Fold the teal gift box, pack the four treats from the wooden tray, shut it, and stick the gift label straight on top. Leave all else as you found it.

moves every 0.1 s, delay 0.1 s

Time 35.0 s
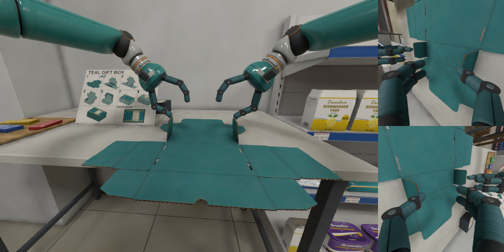C518 R529515357433574505426433506060t500461646i512538647m488538647e594468283 L489514362566575494426567506060t500539645i512462646m488462647e412468300 E505518

hold
hold
hold
hold
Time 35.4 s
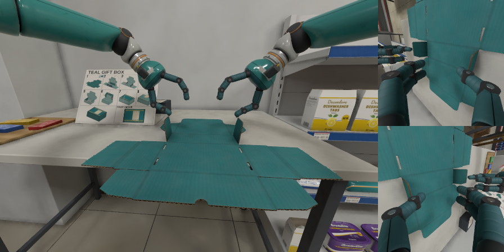C518 R529515357433574505426433506060t500461646i512538647m488538647e594468283 L489514362566575494426567506060t500539645i512462646m488462647e413468300 E505518

R500500499 L500500500
R499499499 L501500499
hold
hold
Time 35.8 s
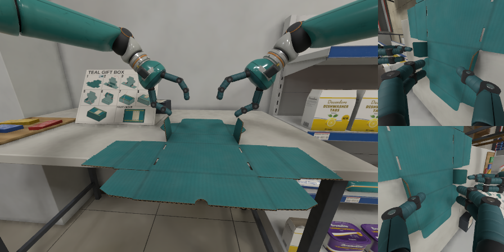C518 R529515357433574505426433506060t500461646i512538647m488538647e594467283 L489514361566575494426567506060t500539645i512462646m488462647e413468300 E505518

hold
R501499487499507499500 L502499494501502506500e502488501
R502497473499513498500 L504498487502504512500
R503495466499515498500 L506496483503505515500
R502495464499517498500e532476472 L506499482502505517500
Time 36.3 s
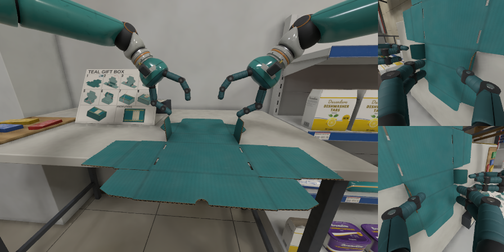C518 R529514350436576513426435516060t500461646i512538647m488538647e606463275 L490514358557582493419557511060t500539645i512462646m488462647e414461300 E505518

R501496461499519498500e529470470 L507499481503506519500
R501495457498521498500e523464470 L508499479503507521500
R498499457497521498500e513467477 L506502482503506519500
R494502463496520498500e504471486 L505504488503505514500
